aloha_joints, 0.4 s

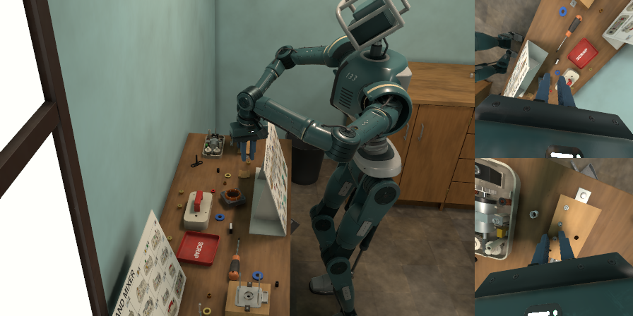R joints 67 47 -102 87 -115 65 -62, 460 -301 30, 5 -14 -99, -93 -37 1, 20. L joints 98 52 -85 88 -85 102 138, 500 296 371, 0 -1 -100, 98 18 0, 16. Torso joints 477. Base. Camera 654 1619 1275, -8 -82 -56, -100 8 2
[1.717, 0.903, -1.476, 1.544, -1.480, 1.778, 2.407, 0.15, 1.161, 0.820, -1.782, 1.510, -2.001, 1.132, -1.089, 0.18, 0.477, 0.000, 0.000, 0.000]

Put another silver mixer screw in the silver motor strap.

[1.717, 0.903, -1.476, 1.544, -1.480, 1.778, 2.407, 0.15, 1.158, 0.817, -1.782, 1.505, -2.002, 1.128, -1.089, 0.00, 0.477, 0.000, 0.000, 0.000]
